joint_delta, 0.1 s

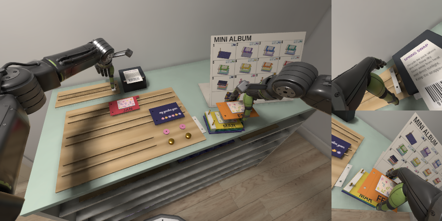R joints 87 59 -82 113 63 -70 48, 512 -226 889, 1 -1 -100, 99 17 0, 86, tips 14 -2 125, 23 99 126, 7 98 125, -10 43 56, -22 42 51. L joints 93 32 -100 51 62 -66 57, 696 351 853, -4 10 -99, -86 -51 -2, 96, tips 15 13 123, 21 -106 124, 4 -106 126, -12 -107 121, -28 -104 102. Torso joints 304. Base. Head 6 46. Camera 103 8 1274, 69 7 -72, 10 -100 0

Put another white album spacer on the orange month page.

R500502500499501501498485t500511501i500495501m500493500r500500500l501500500 L500501500504499498504500t500500500i500500500m500500500l500500500 B500500500
